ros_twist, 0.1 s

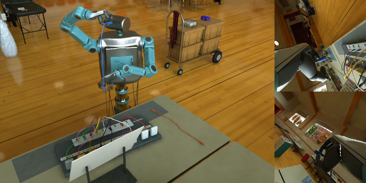R 474 -99 793, 37 65 -67, 34 58 74, 2, tips 19 33 107, 19 56 107, 6 45 62. L 559 -174 357, 85 -31 -43, 34 94 0, 21, tips 17 -21 106, 17 -71 107, 6 -44 74. Base. Camera 2022 -190 1244, -84 14 -53, 17 99 0

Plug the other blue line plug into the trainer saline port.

right_twist: {linear: {x: 0.000, y: 0.000, z: 0.000}, angular: {x: 0.00, y: 0.00, z: 0.00}}
right_gripper: {position: 0.000}
right_thumb: {thumb_x: 0.000, thumb_y: 0.000, thumb_z: 0.000}
right_index: {index_x: 0.000, index_y: 0.000, index_z: 0.000}
right_middle: {middle_x: 0.000, middle_y: 0.000, middle_z: 0.000}
left_twist: {linear: {x: 0.000, y: 0.000, z: 0.000}, angular: {x: 0.00, y: 0.00, z: 0.00}}
left_gripper: {position: 0.016}
left_thumb: {thumb_x: 0.001, thumb_y: -0.017, thumb_z: 0.000}
left_index: {index_x: 0.003, index_y: 0.021, index_z: 0.000}
left_middle: {middle_x: 0.000, middle_y: 0.000, middle_z: 0.000}
cmd_vel: {linear: {x: 0.000, y: 0.000}, angular: {z: 0.00}}
